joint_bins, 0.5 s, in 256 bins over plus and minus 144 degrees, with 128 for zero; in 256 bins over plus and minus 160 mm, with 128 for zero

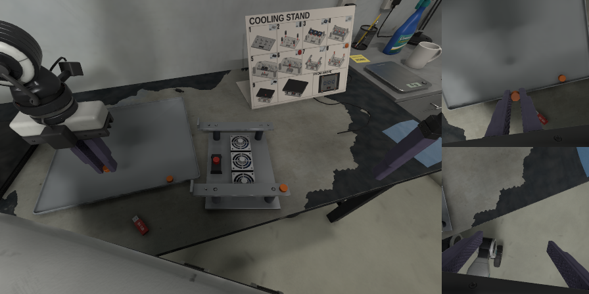R joints -26 132 28 116 -58 71 -140, 392 -295 168, 0 0 -100, 0 -100 0, 128. L joints 106 86 -99 135 -85 94 -107, 302 338 102, 0 1 -100, 40 -92 -1, 17. Torso joints 206. Base. Head 15 52. Camera 143 19 469, 60 16 -78, 25 -97 0

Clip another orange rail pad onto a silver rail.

128 128 128 128 128 128 128 255 131 106 126 118 133 123 137 0 126 128 128 128 128 128
